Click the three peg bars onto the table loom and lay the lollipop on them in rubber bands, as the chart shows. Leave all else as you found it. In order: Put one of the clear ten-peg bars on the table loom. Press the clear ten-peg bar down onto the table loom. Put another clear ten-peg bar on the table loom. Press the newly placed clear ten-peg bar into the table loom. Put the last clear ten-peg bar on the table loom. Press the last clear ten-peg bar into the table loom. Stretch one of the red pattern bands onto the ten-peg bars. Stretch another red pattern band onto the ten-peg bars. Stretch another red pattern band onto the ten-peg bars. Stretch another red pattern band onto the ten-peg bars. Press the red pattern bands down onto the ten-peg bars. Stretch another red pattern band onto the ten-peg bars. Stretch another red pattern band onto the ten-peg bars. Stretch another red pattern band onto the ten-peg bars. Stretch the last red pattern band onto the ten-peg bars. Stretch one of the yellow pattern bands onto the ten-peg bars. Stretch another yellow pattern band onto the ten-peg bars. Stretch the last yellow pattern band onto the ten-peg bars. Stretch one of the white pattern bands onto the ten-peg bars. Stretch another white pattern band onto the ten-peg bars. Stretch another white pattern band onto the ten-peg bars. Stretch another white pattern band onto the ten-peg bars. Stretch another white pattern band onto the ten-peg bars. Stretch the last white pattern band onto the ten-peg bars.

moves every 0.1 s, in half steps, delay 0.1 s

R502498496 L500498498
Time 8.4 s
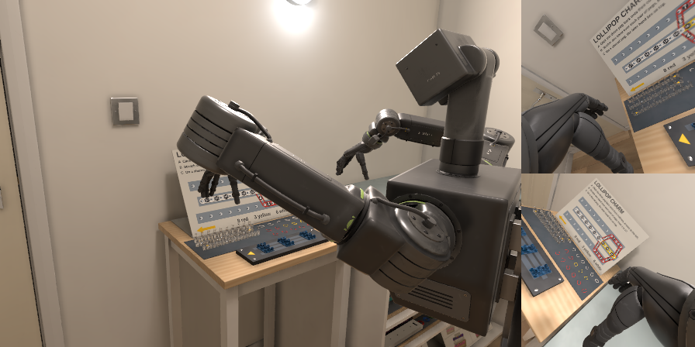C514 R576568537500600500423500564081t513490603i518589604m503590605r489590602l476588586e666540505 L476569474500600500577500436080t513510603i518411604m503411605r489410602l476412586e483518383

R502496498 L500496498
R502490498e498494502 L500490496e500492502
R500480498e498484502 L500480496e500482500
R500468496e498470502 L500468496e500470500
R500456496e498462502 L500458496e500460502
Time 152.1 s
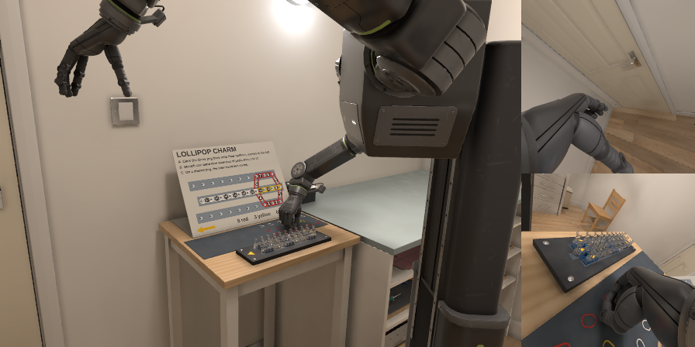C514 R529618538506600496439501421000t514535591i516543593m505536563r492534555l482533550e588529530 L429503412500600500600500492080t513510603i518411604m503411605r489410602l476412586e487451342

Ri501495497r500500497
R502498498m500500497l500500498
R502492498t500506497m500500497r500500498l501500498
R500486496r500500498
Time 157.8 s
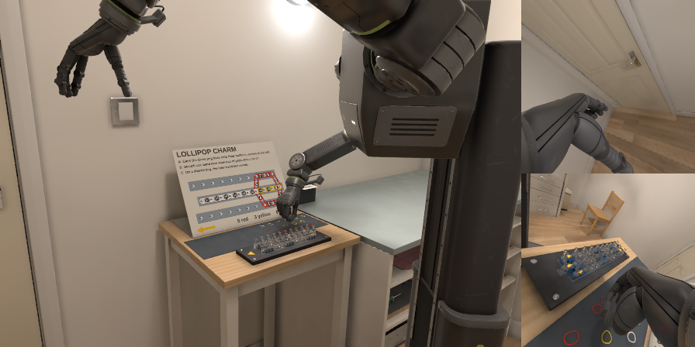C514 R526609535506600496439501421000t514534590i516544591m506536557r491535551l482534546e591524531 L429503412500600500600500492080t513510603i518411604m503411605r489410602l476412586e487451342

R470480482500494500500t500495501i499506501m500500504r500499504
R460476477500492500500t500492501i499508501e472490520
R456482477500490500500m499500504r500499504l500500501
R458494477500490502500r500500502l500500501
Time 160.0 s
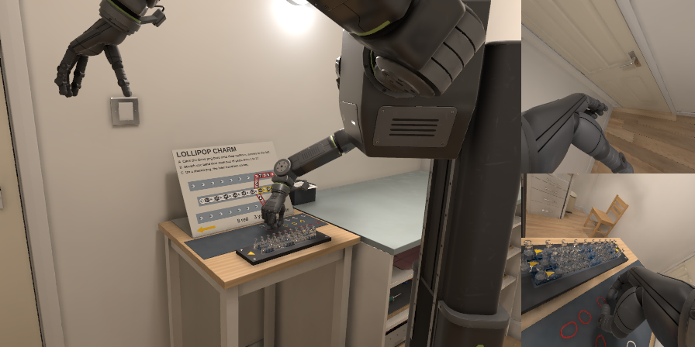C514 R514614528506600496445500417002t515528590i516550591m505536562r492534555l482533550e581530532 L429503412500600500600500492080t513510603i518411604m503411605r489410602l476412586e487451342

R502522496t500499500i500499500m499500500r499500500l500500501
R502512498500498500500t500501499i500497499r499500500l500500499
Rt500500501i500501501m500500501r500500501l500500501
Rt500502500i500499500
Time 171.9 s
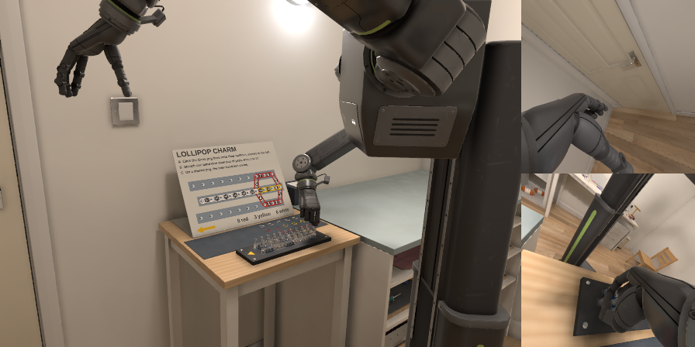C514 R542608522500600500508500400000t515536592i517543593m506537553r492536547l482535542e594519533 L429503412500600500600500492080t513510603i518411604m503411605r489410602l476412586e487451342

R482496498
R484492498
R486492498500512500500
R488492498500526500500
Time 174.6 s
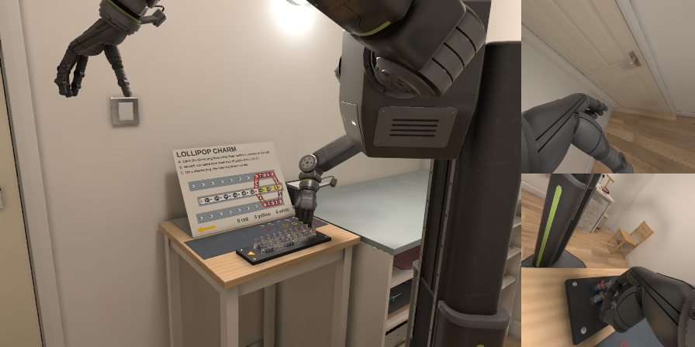C514 R540608521500600500473500404000t515536592i517544592m506537557r492535551l482534546e600520528 L429503412500600500600500492080t513510603i518411604m503411605r489410602l476412586e487451342

R506498484t500491499i499509500m500500505r499500503
R508496486i498510500
R510494490i499505500r500500502l500500502
R512492494
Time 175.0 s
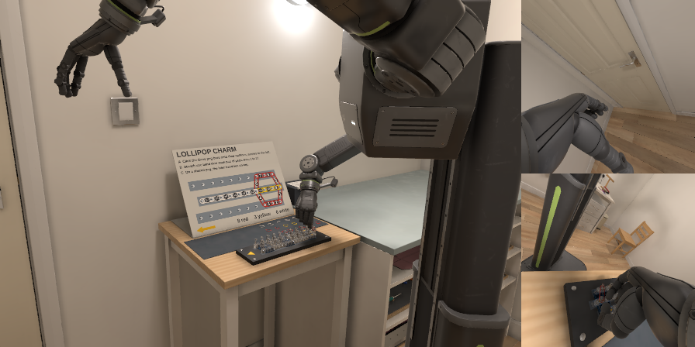C514 R540608520500600500473500404003t514528590i515551591m506537562r491535553l482533549e601520528 L429503412500600500600500492080t513510603i518411604m503411605r489410602l476412586e487451342

R512494496e514504486
R512494498r500499501e516510482
R512494498e516512480
R510490498
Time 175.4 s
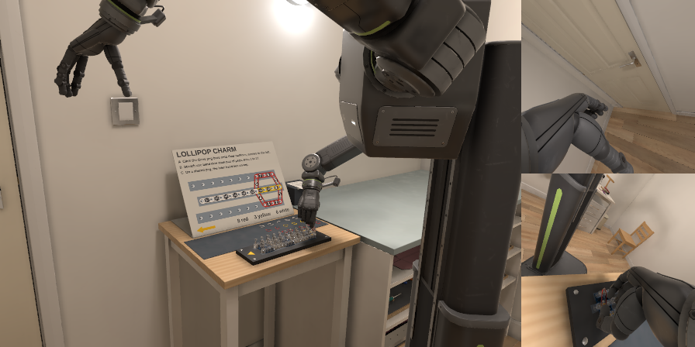C514 R542607519500600500473500404006t514526591i515553591m506537562r492535555l482533550e603520526 L429503412500600500600500492080t513510603i518411604m503411605r489410602l476412586e487451342

R506484498
R502474498
R502468498
R502472498e510492496
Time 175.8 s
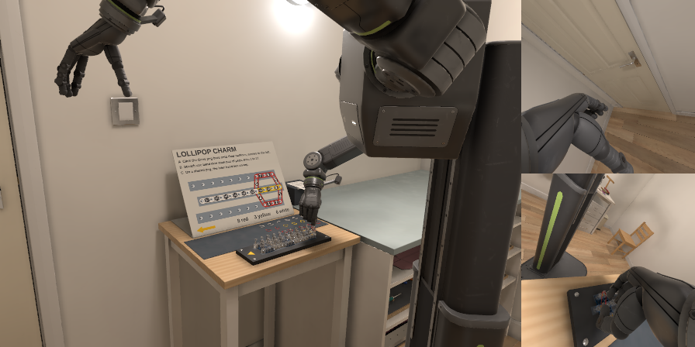C514 R543605519500600500473500404006t514526591i515553591m506537562r492534555l482533550e605520525 L429503412500600500600500492080t513510603i518411604m503411605r489410602l476412586e487451342

R502478498e510500492
Re506506492
hold
hold
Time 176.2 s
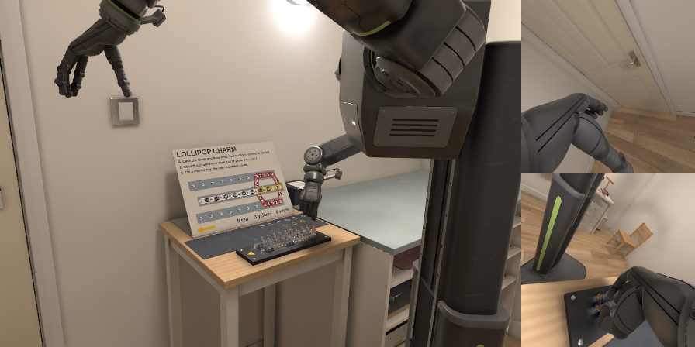C514 R543601519500600500473500404006t514526591i515553591m506537562r492534555l482533550e606519524 L429503412500600500600500492080t513510603i518411604m503411605r489410602l476412586e487451342

hold
hold
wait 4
R504498502500504500500
R504500508500510500500
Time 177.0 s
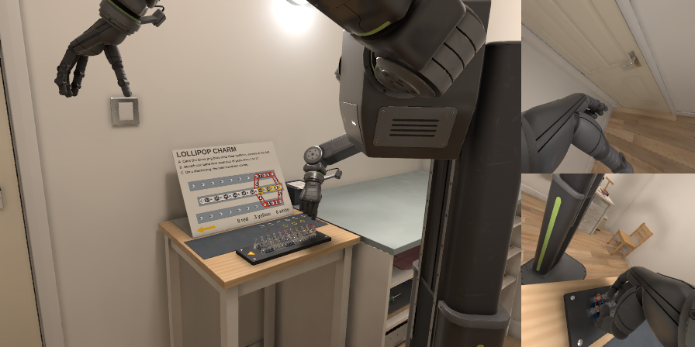C514 R543601519500600500473500404006t514526591i515553591m506537562r492534555l482533550e607519523 L429503412500600500600500492080t513510603i518411604m503411605r489410602l476412586e487451342

R508500518500520500500
R510502526498528500500
R515502534498538498500e520514470
R517502538498542498500e521526458
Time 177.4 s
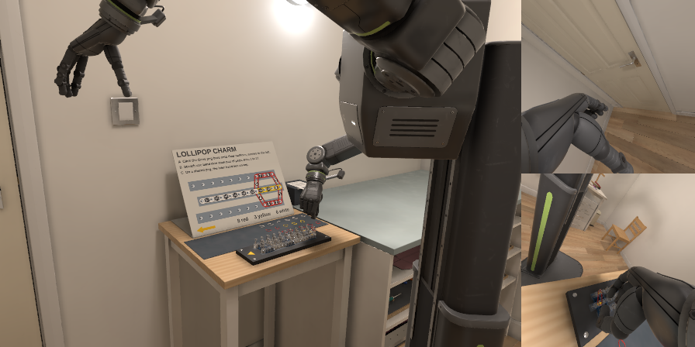C514 R544601522500600499462499407006t514526591i515553591m506537562r492534555l482533550e608520522 L429503412500600500600500492080t513510603i518411604m503411605r489410602l476412586e487451342

R517502540498546498500
R517502542498546498500
R517502542500548498500
R517502544500548498500e513520466
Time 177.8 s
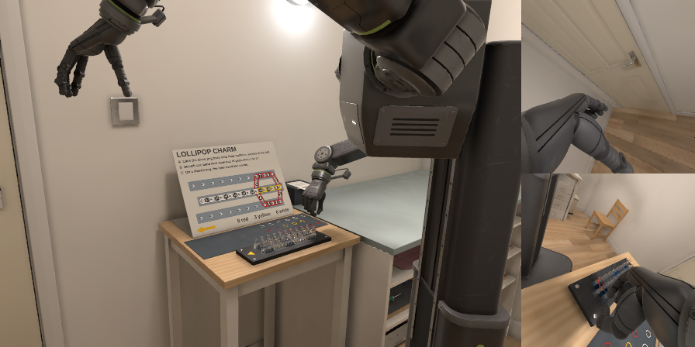C514 R547601529501600497440498420006t514526591i515553591m506537562r492534555l482533550e611523516 L429503412500600500600500492080t513510603i518411604m503411605r489410602l476412586e487451342

R517504542500546498500e511528460
R517504542498546498500e507528464
R517502542498546498500e508520470
R517502542498548498500e506520470
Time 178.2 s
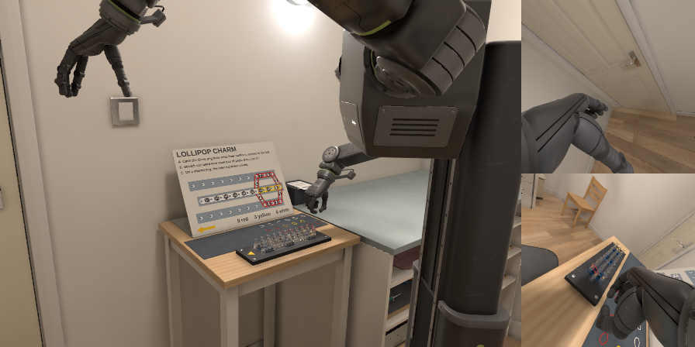C514 R549602536502600496422499437006t514526591i515553591m506537562r492534555l482533550e613527510 L429503412500600500600500492080t513510603i518411604m503411605r489410602l476412586e487451342

R517502542500548498500e501528466
R517502542500548498500e499526468
R519504542500546498500
R517504542500544498500
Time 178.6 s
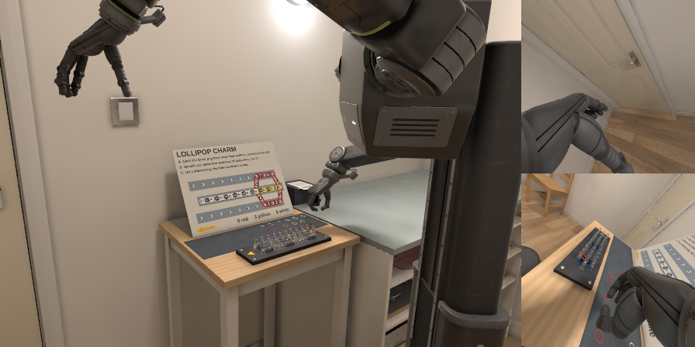C514 R551603544501600494407499464006t514526591i515553591m506537562r492534555l482533550e614531505 L429503412500600500600500492080t513510603i518411604m503411605r489410602l476412586e487451342

R517510540500540498500
R515516538500536498500
R515528532500528500500
R512536528500518500500
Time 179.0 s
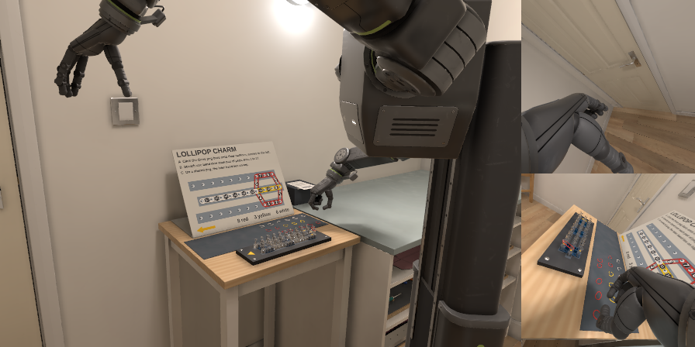C514 R554605551501600493401500486006t514526591i515553591m506537562r492534555l482533550e613533503 L429503412500600500600500492080t513510603i518411604m503411605r489410602l476412586e487451342

R510534518
R506526512
R504514506
R502506502
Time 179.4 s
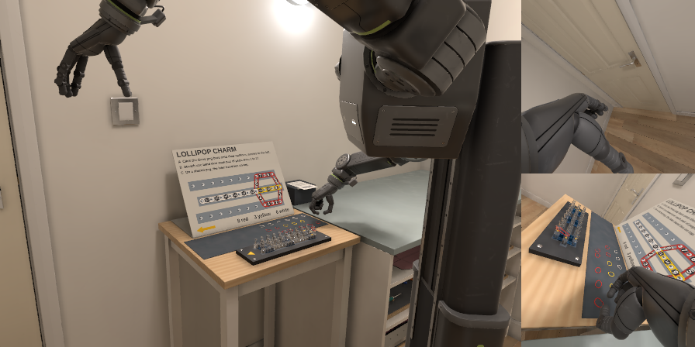C514 R555610554501600493400500491006t514526591i515553591m506537562r492534555l482533550e610536503 L429503412500600500600500492080t513510603i518411604m503411605r489410602l476412586e487451342

hold
hold
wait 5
R502502496500506500500t500502500i500498500
R500508496500510500500t500503499i500498499m500500499r500500499l501500499
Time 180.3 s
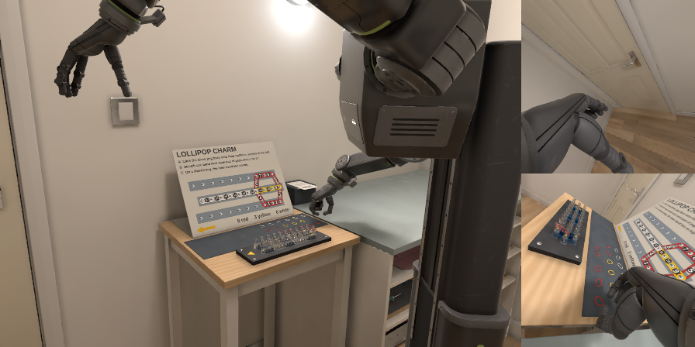C514 R555611555501600493400500491006t514526591i515553591m506537562r492534555l482533550e609536504 L429503412500600500600500492080t513510603i518411604m503411605r489410602l476412586e487451342

R500516492500516500500t500502500i500498500m499500500r500499500l501500500
R500522490500520500500t500500499r500499500
R500524490500520500500t500502499i500497499m500500499r500500499l500500499
R500522492500516502500t500499500i500500501m500500501r500501500l500499500
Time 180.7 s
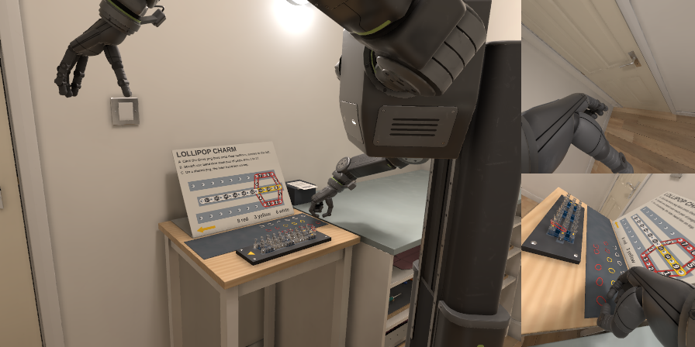C514 R555613554500600493400500499003t514529590i515551591m505537562r492533555l482533550e609538502 L429503412500600500600500492080t513510603i518411604m503411605r489410602l476412586e487451342

R500520494t500502499i500498499m500500499
R500518496502504500500t500500501i500499501m500500501r500500501l500500501
Rt500501500i500498499
Rt501503499i501497499m500500498r500500498l500501498
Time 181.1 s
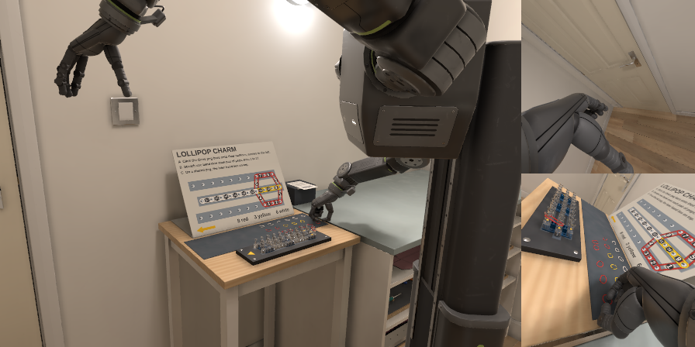C514 R555617553499600493400500506001t514529590i515550591m505536562r492534555l482532550e608540499 L429503412500600500600500492080t513510603i518411604m503411605r489410602l476412586e487451342

R502500500t501500500i500499500m500500501r499500500l501500500
Rt500502499i500498499m500500499r500500499l500500499
Rt500499501i500501501m500500502r500500501l500500501
Ri500501501l500500501
Rt500503501i500496501r500500501
Rt500504501
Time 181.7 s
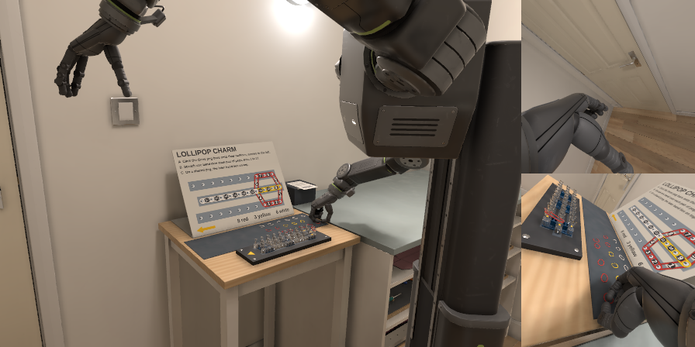C514 R555618553500600493400500506000t515530590i516548591m505536562r492534555l482533550e608540500 L429503412500600500600500492080t513510603i518411604m503411605r489410602l476412586e487451342

hold
Rt500504500i501495499
Rt500504500
R502500498t500504500i501495499
Rt500505499i501495498
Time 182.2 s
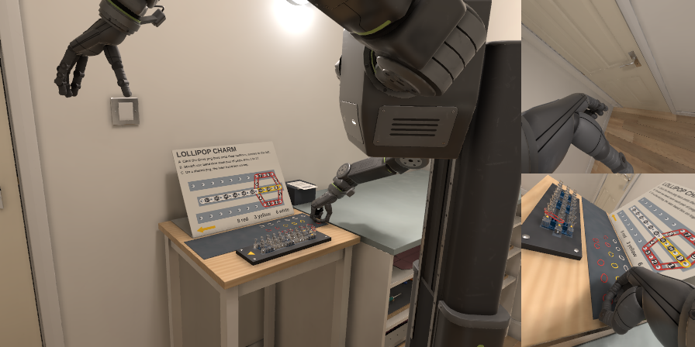C514 R555618553500600493400500506000t515535591i516543592m505536563r492534556l482533550e608540500 L429503412500600500600500492080t513510603i518411604m503411605r489410602l476412586e487451342

Rt500501499i500498499
Rt500504497i500495497m500500498r500500499l500500499
Rt500505496i500494496m500500497r500500497l501500498
R502500498
R502494498m500500497l501500498
R502490498m500500497r500500498l500500498
R498484498r500500498l500500498
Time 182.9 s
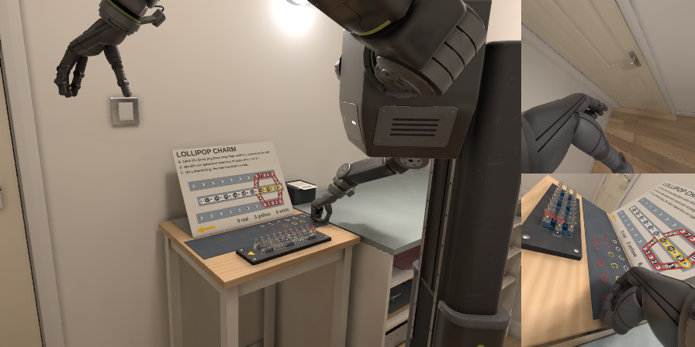C514 R555618553500600493400500506000t515534591i516543592m505536560r492534553l483533548e608540499 L429503412500600500600500492080t513510603i518411604m503411605r489410602l476412586e487451342

R494484498m500500497r500500498l500500498
R490486500r500500498l500500498
R488488500m500500498r500501498
R488490500m500501498l500501499
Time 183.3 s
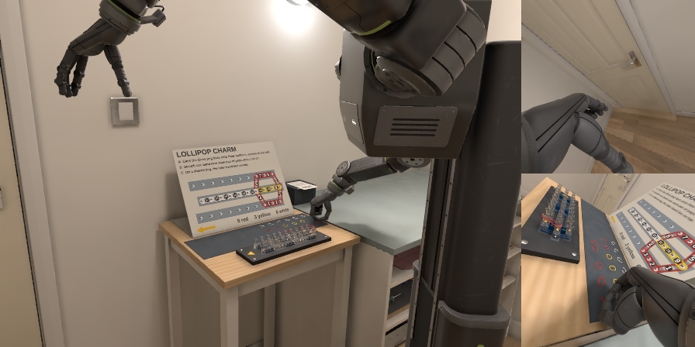C514 R554615553500600493400500506000t515534591i516543592m505537556r492534551l482533546e609539500 L429503412500600500600500492080t513510603i518411604m503411605r489410602l476412586e487451342

R488494498l500501499
R492500498r500501499
R496504498l500501499
hold
